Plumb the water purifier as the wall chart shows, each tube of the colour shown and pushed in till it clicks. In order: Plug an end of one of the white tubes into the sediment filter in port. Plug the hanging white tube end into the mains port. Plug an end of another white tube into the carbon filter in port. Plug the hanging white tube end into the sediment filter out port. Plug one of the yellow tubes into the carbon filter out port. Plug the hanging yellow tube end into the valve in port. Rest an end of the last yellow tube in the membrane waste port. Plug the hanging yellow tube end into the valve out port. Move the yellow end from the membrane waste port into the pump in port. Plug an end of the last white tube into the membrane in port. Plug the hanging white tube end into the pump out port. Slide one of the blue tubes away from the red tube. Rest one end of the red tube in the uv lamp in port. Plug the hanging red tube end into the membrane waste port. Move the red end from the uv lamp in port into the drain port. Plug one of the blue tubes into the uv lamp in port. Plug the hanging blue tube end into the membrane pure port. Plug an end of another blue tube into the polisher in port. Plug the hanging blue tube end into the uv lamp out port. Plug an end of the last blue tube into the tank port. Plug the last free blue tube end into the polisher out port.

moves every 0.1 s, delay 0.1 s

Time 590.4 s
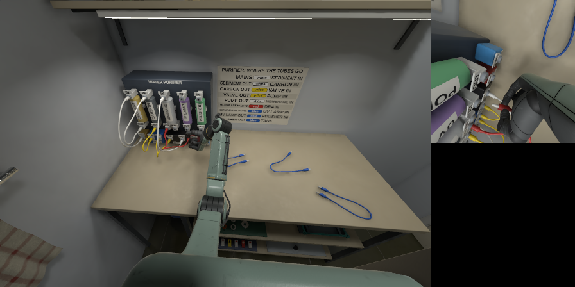C543 R463636410408514535515599500000t519543626i525568631m508554576r486552567e500631308 E414543

R505542502494501493500
R504528505496501495500
R503514506498500496500
R501505505499500498500
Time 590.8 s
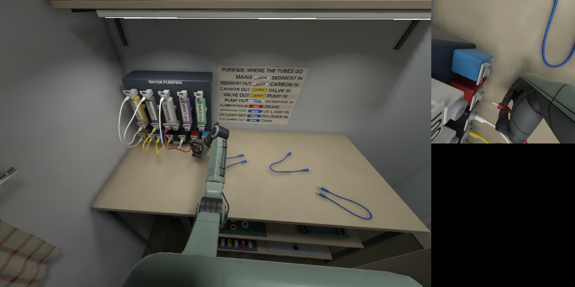C543 R465652411409525535524597493000t522543627i524568631m508554576r486552567e498632307 E414543

hold
R500500500
hold
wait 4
R500500506503498498500
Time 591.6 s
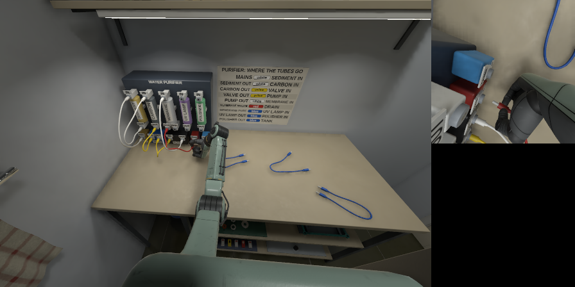C543 R465653412410526534525597492000t522543627i524568631m508554576r486552567e498631308 E414543

R500500512505496497500
R500500513504496498500
R501500511503498499500
R501500508
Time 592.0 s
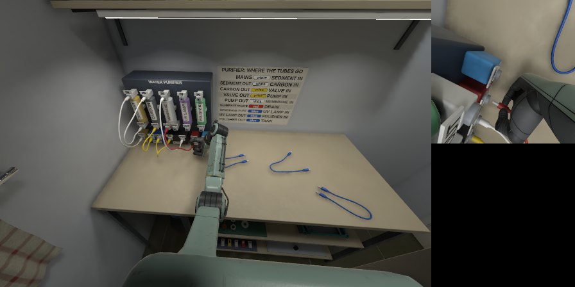C543 R465653416409527531528596498000t522543627i524568631m508554576r486552567e498628311 E414543

R500500505
hold
hold
hold
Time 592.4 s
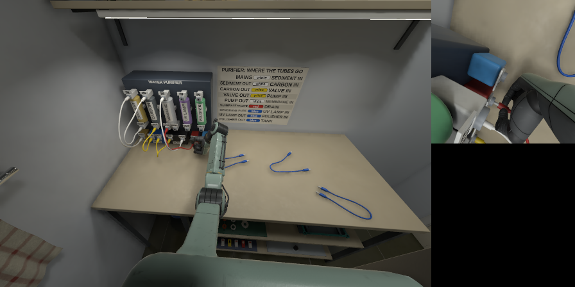C543 R465653419409527532528596499000t522543627i524568631m508554576r486552567e498625313 E414543

hold
R501500500500499500500
hold
hold
hold
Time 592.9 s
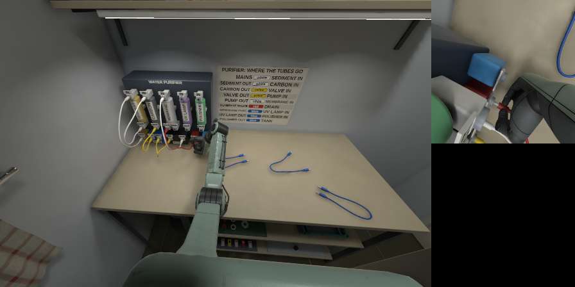C543 R465653419409527531528596499000t522543627i525568631m508554576r486552567e499625313 E414543

R501499500500503500500
R502499500500506501500
R501499501
R501500503
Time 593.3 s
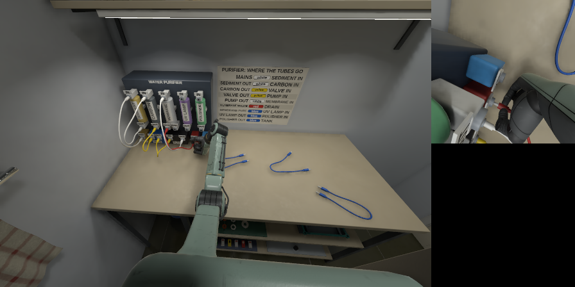C543 R466653419410526536527596498000t522543627i524568631m508554576r486552567e498627312 E414543

R503499506
R503498507
R502498510
R501498513t506524488i507473479
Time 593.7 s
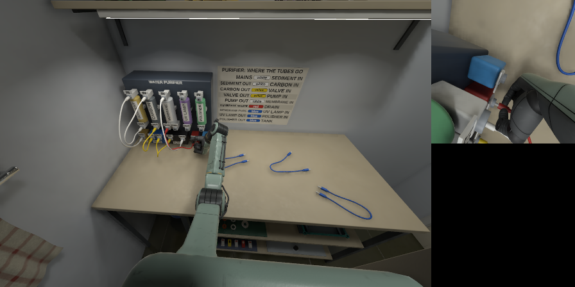C543 R466653421410526536527596498000t522543627i524568631m508554576r486552567e498626313 E414543

R501496515
R501495518t506525485i506474481
R501493517
R499491513
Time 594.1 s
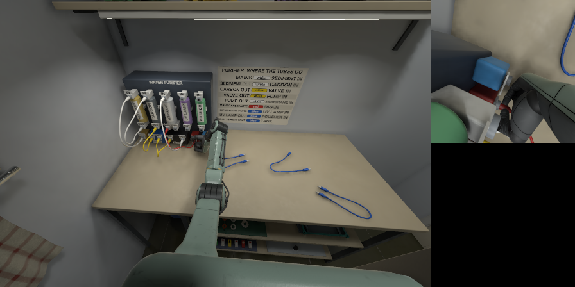C543 R466653424410526536527596496000t518543626i524568631m508554576r486552567e498622316 E414543

hold
Rt508523488
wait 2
R499494507
R500497503
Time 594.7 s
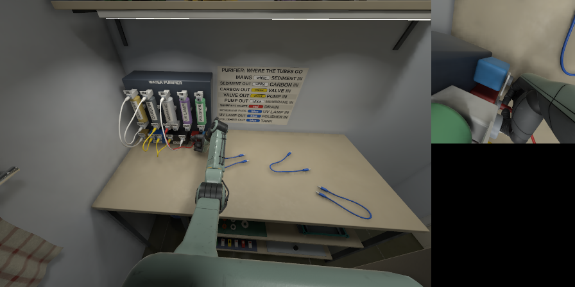C543 R466653424410526536527596496000t517545626i524570631m508554576r486552567e498621316 E414543

R500499500
R500501496
R500502496
Rt506524486
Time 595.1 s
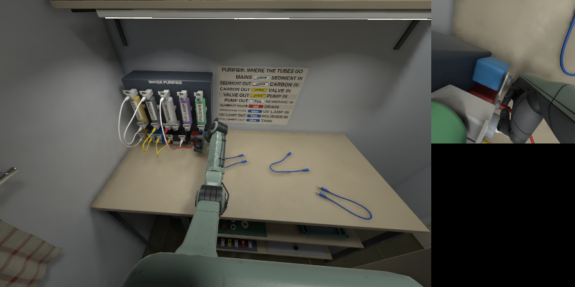C543 R466653422411526536527596498000t520544626i525569631m508554576r486552567e498624314 E414543

R499501497
hold
R500499499
hold
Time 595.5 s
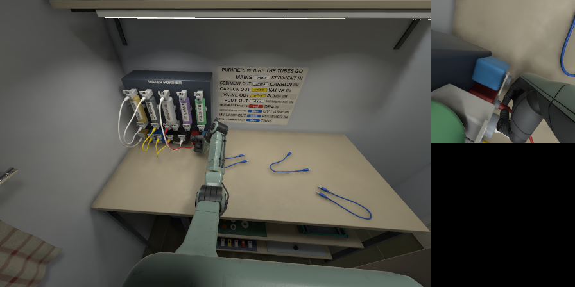C543 R466653422410526536527596498000t520543626i525569631m508554576r486552567e498624314 E414543

hold
hold
R500499499
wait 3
Rt506523487i506474482
R500500499t503512495i503486493
R499501498t500499500i500499500
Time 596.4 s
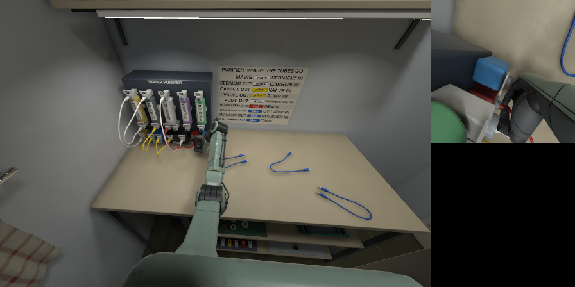C543 R466653422410526536527596498000t520543627i526569632m508554576r486552567e498623314 E414543

R499501498i499500500
R499501499i498500499
Rt499500499i499500499
Rt499500499i499501499
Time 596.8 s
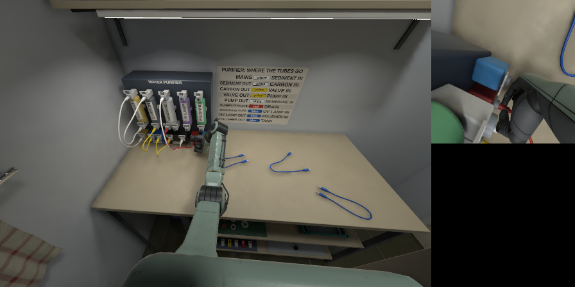C543 R466653422410526536527596498003t520541627i525570632m508554576r486552567e498624314 E414543

Rt500495500i499505499m500500501r500499501
Rt501492503i499509499m500499506r500498506
Rt502491502i499507499m500498509r501497508
Rt502497501i499502500m500498509r501497508
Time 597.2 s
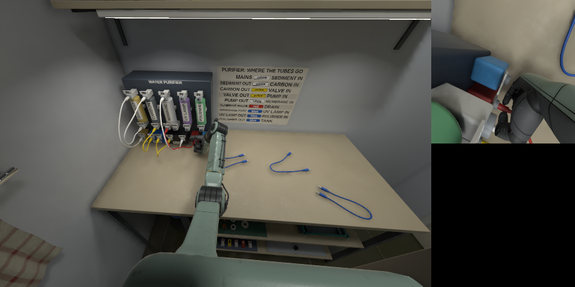C543 R466653422410526536527596498012t520534628i524577631m508553580r486550571e498624314 E414543

Rt502502500i500499500m499500507r500499506
Ri500499500r500500504
R503499499
R507497498t500501500m500500501
